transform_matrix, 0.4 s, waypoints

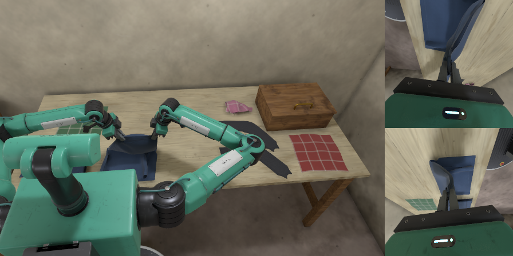R 529 -200 213, 8 38 -92, -100 1 -8, 5. L 529 -53 220, 8 -38 -92, 100 0 8, 9. Base. Camera -300 -256 1169, 67 -10 -74, -11 -99 3
right matrix: 0.027 -0.997 0.078 0.529 -0.925 0.005 0.381 -0.200 -0.380 -0.082 -0.921 0.213; gripper: 0.005
left matrix: 0.027 0.997 0.078 0.529 0.923 0.005 -0.385 -0.053 -0.384 0.083 -0.920 0.220; gripper: 0.009
base: 0.000 0.000 0.000

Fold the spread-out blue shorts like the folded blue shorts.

right matrix: 0.076 -0.977 0.198 0.489 -0.928 0.003 0.372 -0.200 -0.364 -0.212 -0.907 0.184; gripper: 0.004
left matrix: 0.078 0.977 0.200 0.485 0.924 0.005 -0.382 -0.051 -0.374 0.214 -0.902 0.192; gripper: 0.005
